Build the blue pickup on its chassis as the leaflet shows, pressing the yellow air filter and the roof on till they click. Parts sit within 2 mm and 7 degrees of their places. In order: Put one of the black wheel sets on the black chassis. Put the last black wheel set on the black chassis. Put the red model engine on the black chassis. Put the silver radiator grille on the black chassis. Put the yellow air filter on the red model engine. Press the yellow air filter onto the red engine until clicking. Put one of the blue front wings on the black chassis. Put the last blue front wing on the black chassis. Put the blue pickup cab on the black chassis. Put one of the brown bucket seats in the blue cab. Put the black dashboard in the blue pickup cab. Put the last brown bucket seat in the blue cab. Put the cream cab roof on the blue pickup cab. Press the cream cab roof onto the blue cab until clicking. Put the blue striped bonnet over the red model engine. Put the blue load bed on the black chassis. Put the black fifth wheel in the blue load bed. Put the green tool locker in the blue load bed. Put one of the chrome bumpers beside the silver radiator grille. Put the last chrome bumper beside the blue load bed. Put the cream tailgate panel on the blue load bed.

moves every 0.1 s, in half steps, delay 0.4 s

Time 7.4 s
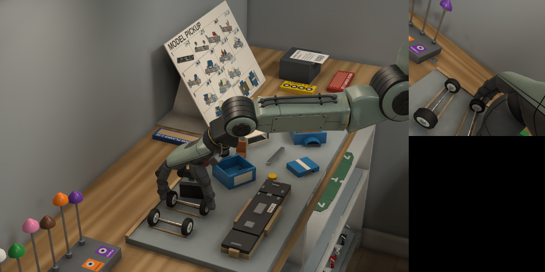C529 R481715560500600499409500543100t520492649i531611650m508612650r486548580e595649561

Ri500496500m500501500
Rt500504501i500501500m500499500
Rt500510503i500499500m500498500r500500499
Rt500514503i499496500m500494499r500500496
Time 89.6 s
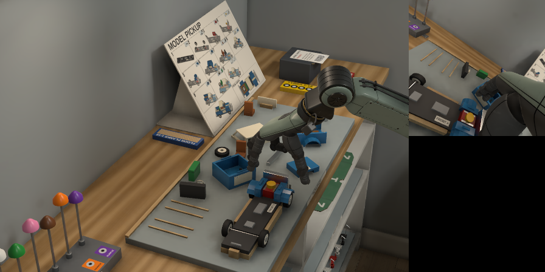C529 R534700566503600497418505557114t520490648i530622650m508624650r487549579e639672566

R437506577504532502500
R445510570504528502500m500498500
R460520546504520502500t500508501i500496500m500495500r500500498
R477524525504512502500t500501500i501500500m500499500r500500501
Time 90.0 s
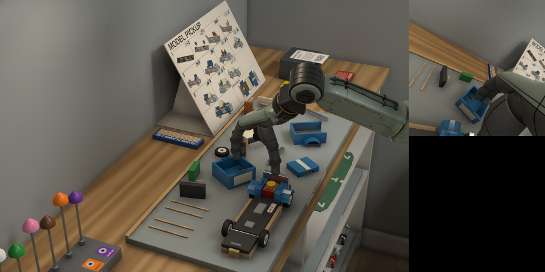C529 R519702583502600498434503575094t520499649i530612650m508612650r487549579e623670565

R491516512
Ri500502500
hold
hold
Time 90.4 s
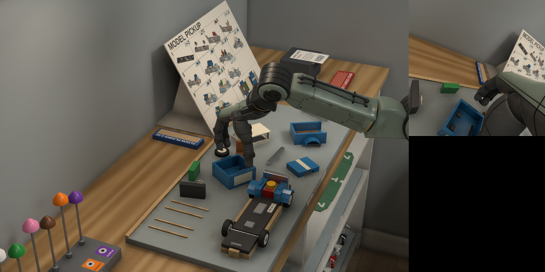C529 R510705594501600499447501585087t520503649i530609650m508609650r487549578e614668567

R500520500
R500538500
R500540500
R500532500
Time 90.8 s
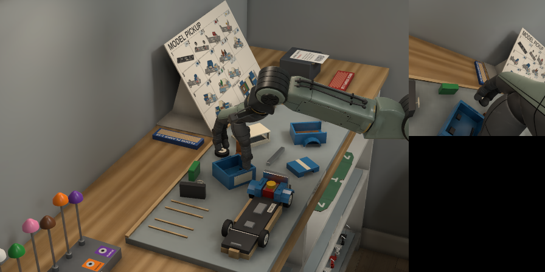C529 R510706595500600500448500585090t519501649i531611650m508610650r487549580e613668567

R502520500
hold
R500502498
hold
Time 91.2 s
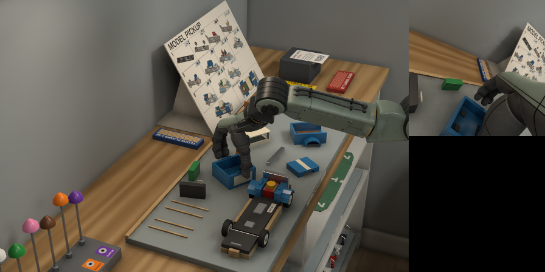C529 R510713595501600500448500585090t520501649i530611650m508610650r487549580e614668567

R500500500t500501500i500499500m501498500
Rt500504500i500496500m501495500
Rm500495500
Rt500504500i500496500m500495500
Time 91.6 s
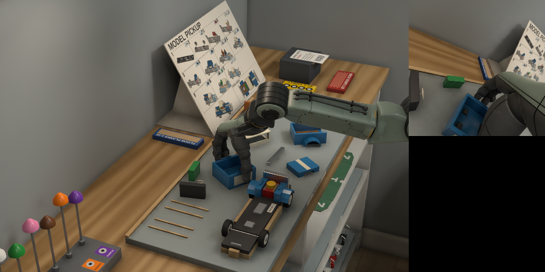C529 R510715594500600500448500585090t520501649i530611650m508610650r487549580e614669567

Rt500504500i500496500m500495500
Rt500504500i500496500m500495500
Rt500504500i500496500m500495500
Rt500499500i500496500m500501500
Ri501500500m500501500
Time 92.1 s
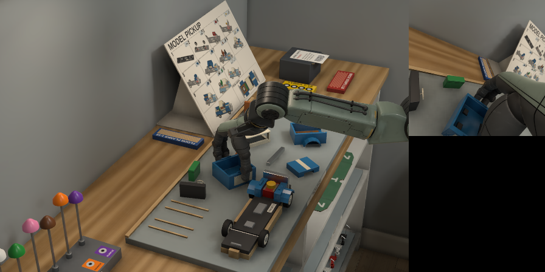C529 R510715595500600500448500585082t520505649i530607650m508605650r487549580e614669567

Rt500506500i500499500m500497499r500500499
Rt500513500i500496500m500493499r500500496
Rt501518500i499493500m500491499
Rr500500496
Ri499492500m500491499r500500497
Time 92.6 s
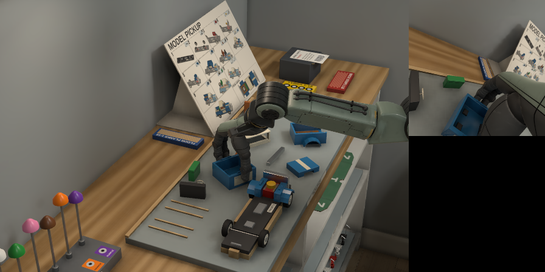C529 R510715595500600500448500585079t520505649i531603650m508604650r487549580e614669567

Rt500516499r500500497
Rr500500497
Rr500501497
R500496500
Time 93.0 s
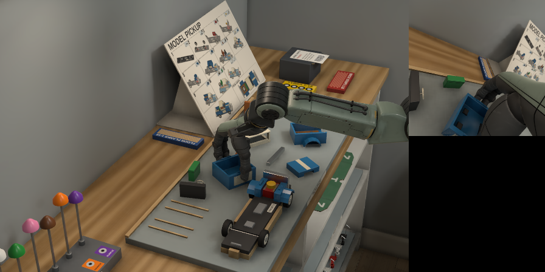C529 R510715594500600500448500585075t520508649i531603650m508603650r487549576e614669567

R500484500r500501497
R500466500
R500442500r500501497
R500426496
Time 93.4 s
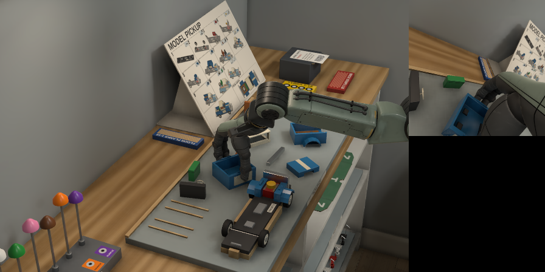C529 R510715595500600500448500585075t520508649i530602650m508602650r487549572e614669567

R505432482500492500500
R512450460500484500500
R521472431500474500500
R528486407500464500500
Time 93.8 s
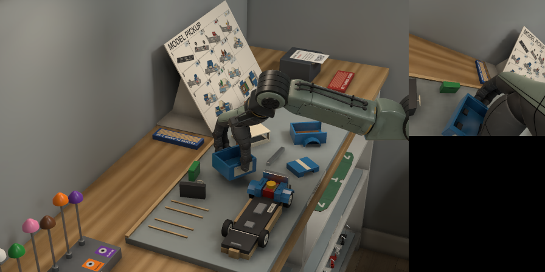C529 R510706594500600500448500585075t520508649i530602650m508602650r487551569e614668567

R532496395500460498500
R533500391500458498500
R530504395498460498500
R528508403498462500500
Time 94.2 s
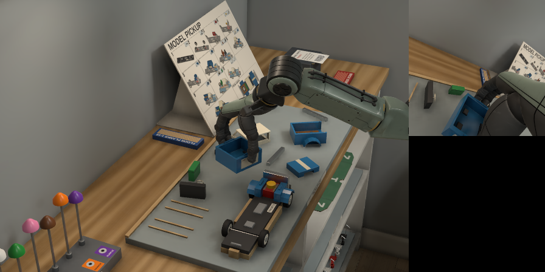C529 R513697583500600501435499576075t520508649i530602650m508602650r487551568e616669565

R521520427498472500500
R514530453498482500500
R507538478498490498500
R502540494
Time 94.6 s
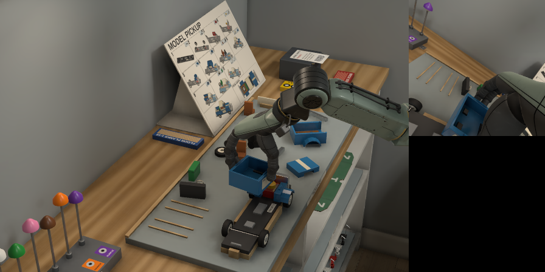C529 R520697560500600501415499553075t520508649i530602650m508602650r487551568e626671563

R500526500
hold
hold
hold
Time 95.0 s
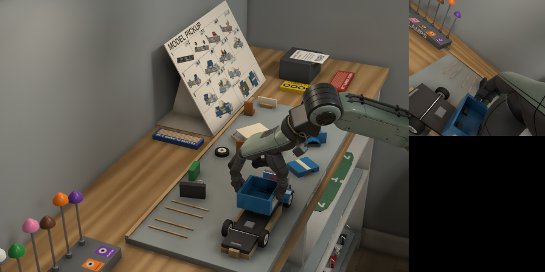C529 R523704551501600501409500542075t520508649i530602650m508602650r487551568e631671563

hold
R502502502500500502500
R504504504500502502500
R504504504
R502502502
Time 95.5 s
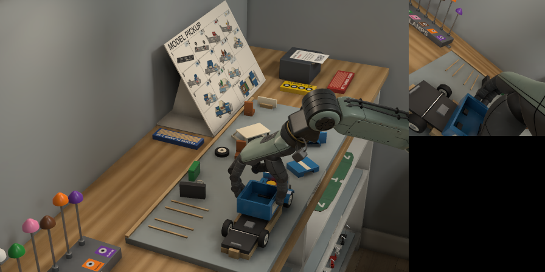C529 R523707551501600501409500542075t520508649i530602650m508602650r487551568e632671563

R500504500t502516500m499491499r500501499
R500508500
R500506500
R500502500
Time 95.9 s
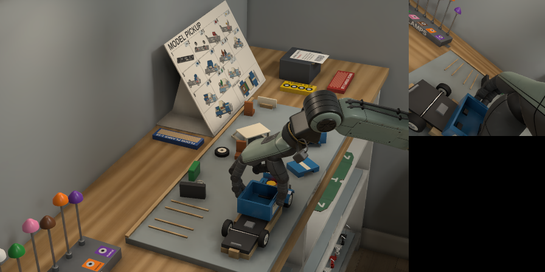C529 R523707552500600501410500543075t520508649i530602650m508602650r487551568e633672564

R500500500
hold
hold
R500500500t500508500i500496500m500496500
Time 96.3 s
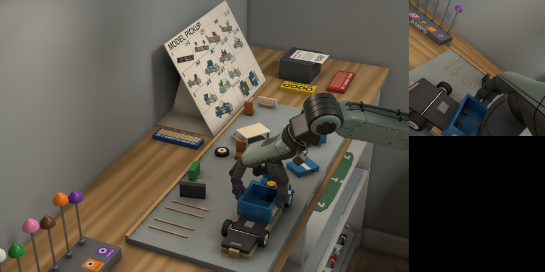C529 R523709552500600501410500543075t520508649i530602650m508602650r487552567e633672564

Rt499500500i500499500m500499500
Rt500499500i500501500m500501500
Ri500501500
Rt501500500i500501500m500501500
Rt500499500i500502500m500501500
Rt500495500i500505500m500506500r500500501
Rt500494500i500506500m500507500r500498505
Rt500497500r500498506
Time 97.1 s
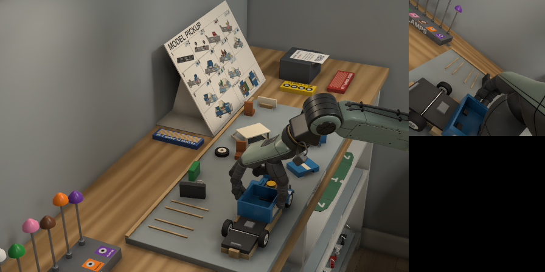C529 R523709552500600501410500543079t520506649i530604650m508603650r487552567e633672564

Rt499500500m500502500r500499506
R500492500r500499507
R500478500r500499506
R500464500r500499505
R500456500
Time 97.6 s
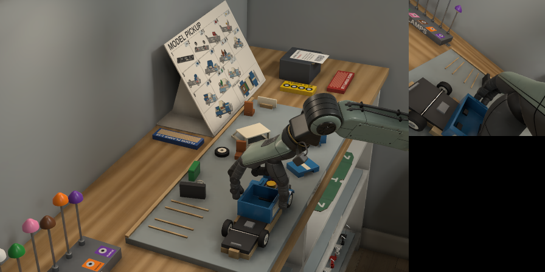C529 R523709552500600501410500543090t520501649i530609650m508610650r487550572e633672564

R500462500
hold
hold
hold
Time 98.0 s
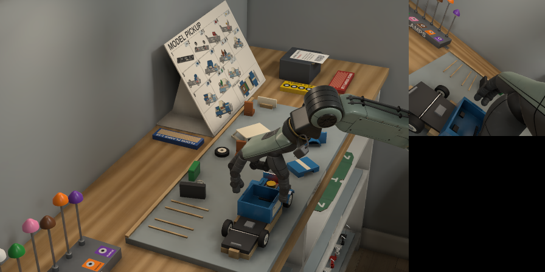C529 R523704552500600501410499543089t519502649i530610650m508610650r487549579e632671564

hold
Ri500501500m500499500
Rt500497500i497505500m499484496
Rt500491500i493510500m499458479
Rt500487499i492513499m499450456
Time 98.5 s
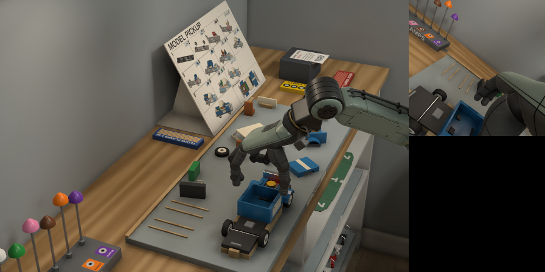C529 R523700552500600501410500543089t519502649i530610650m508610650r487549580e631671563

Rt500489498i492510498m501461446
Ri497505499m501482462
Ri497501499m501495487
Ri499500500m500499495
Rm500500497
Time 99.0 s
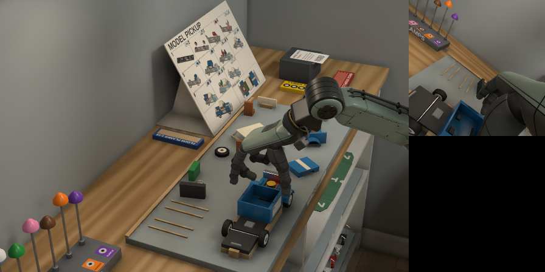C529 R523700552500600501410500543083t519493649i524620650m507570629r487549580e631671563

hold
R500500506500504500500t500508502i500492502
R497500524500514500500t500511502i500489502
R494502544500526500500t501514501i500490501
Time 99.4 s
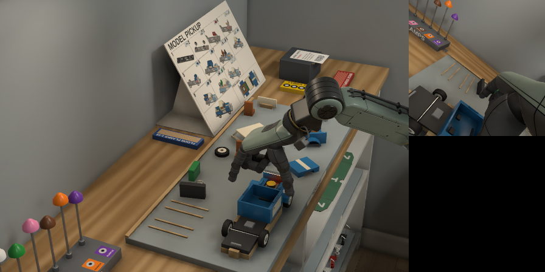C529 R523700552500600501410500543082t519487647i520625648m508552593r487549580e631671563

R493504560500536500500t500512500i500492500
R493504566500540500500t500510500i500492500
R496502558500536500500t500509500i500490500
R496502550502530500500t500509496i500489496
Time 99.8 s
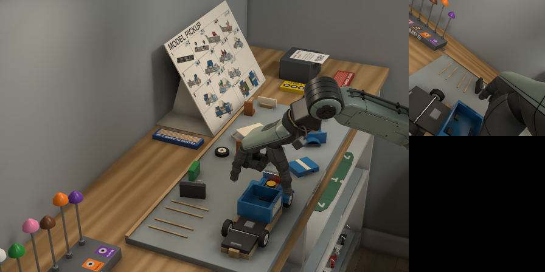C529 R523700554500600501412500547073t519493649i520618650m508552590r487549580e630671563

R496504546502528500500t501511488i500490491
R496502544502526500500t502510484i501491486
R496502544500526500500t501506487i502491484
R496504544500528500500t501505490i502491489
